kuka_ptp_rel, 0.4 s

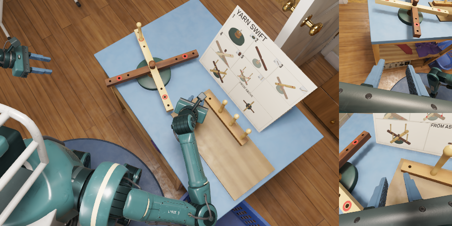R joints 1 57 2 126 -146 72 38, 478 -382 109, 73 -11 -67, -15 -99 0, 34. L joints 25 63 -17 119 -88 65 -26, 447 218 157, 37 -65 -67, -87 -49 -1, 45. Torso joints 308. Base. Camera 68 -382 1074, 32 9 -94, 27 -96 0

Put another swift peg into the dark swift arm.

R: PTP_REL {A1 -12.42, A2 0.22, A3 14.15, A4 -2.78, A5 0.39, A6 -2.56, A7 -0.40}
